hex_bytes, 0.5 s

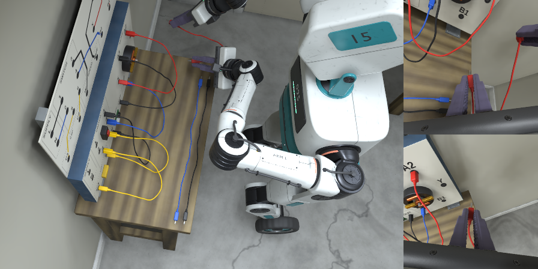R 10 1238 847, -63 77 15, 53 27 80, 12. L 83 1334 759, -58 65 50, 1 -60 80, 12. Camera 1464, 7 93 35, 100 -7 0

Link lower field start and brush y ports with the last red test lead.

8776929839AB77266EFFFA4185FACC6DD78A8B7FFF
